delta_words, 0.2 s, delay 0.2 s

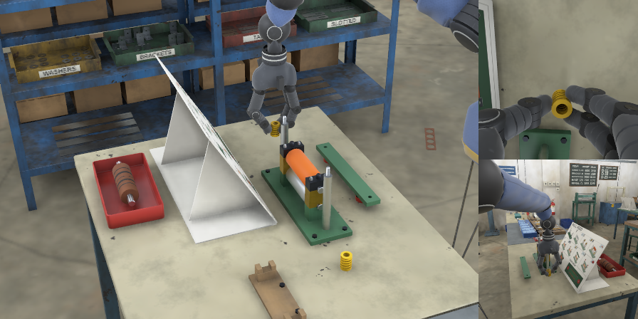R 59 953 1657, -1 100 -1, 94 1 33, 13, tips 0 -18 176, 15 18 178, -15 17 178. Base. Camera 1034, -2 54 84, 100 3 0

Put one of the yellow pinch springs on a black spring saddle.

R right 10 up 79 near 51 tipaway 0 close 13t500507498i500492498m500494498 B500500500
